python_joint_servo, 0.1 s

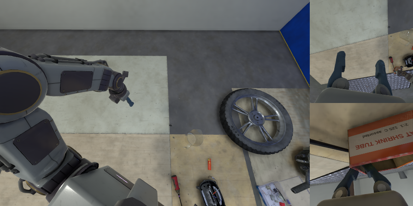R joints 18 20 8 40 0 -15 -27, -89 -378 37, -58 -9 -81, 15 -99 0, 0. L joints 156 2 -10 127 -3 -28 -9, 324 269 503, 0 0 -100, 0 -100 0, 72. Torso joints 10. Base. Camera 208 28 1027, 31 18 -93, 50 -86 0
right.servo_j([0.318, 0.341, 0.134, 0.697, -0.003, -0.255, -0.478])
right.gripper.move(0.000)
left.servo_j([2.717, 0.035, -0.172, 2.219, -0.044, -0.497, -0.150])
left.gripper.move(0.072)
torso.move(0.010)
base.move(0.000, 0.000, 0.000)

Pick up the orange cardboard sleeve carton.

right.servo_j([0.499, 0.388, 0.088, 1.027, -0.001, -0.098, -0.511])
left.servo_j([2.716, 0.035, -0.170, 2.217, -0.044, -0.498, -0.148])
